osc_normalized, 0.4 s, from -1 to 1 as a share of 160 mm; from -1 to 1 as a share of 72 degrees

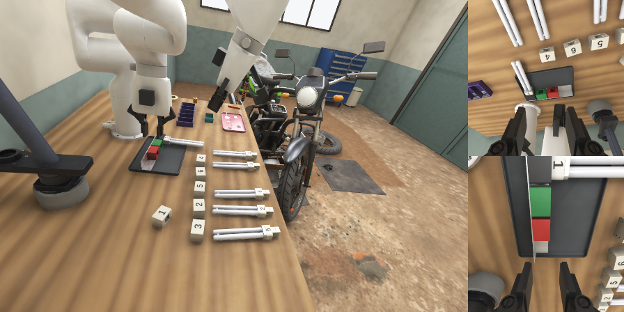R 181 160 121, -1 -16 -99, 100 -8 0, 32. L 363 152 236, -32 9 -94, -27 -96 0, 46. Camera 317 -411 442, 17 81 -56, 98 -10 16

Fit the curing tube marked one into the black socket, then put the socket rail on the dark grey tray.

[0.059, 0.055, 0.104, 0.000, 0.000, 0.000, 0.19, 0.000, 0.000, 0.000, 0.000, 0.000, 0.000, -0.03]
